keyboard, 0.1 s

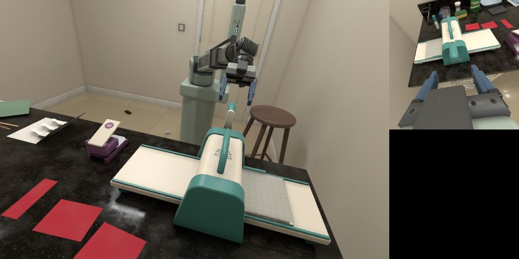R 154 208 575, -19 57 -80, -97 0 24, 80. Camera 387, 6 51 86, 99 -11 0

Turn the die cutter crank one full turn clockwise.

> a4 f2 s12 x35
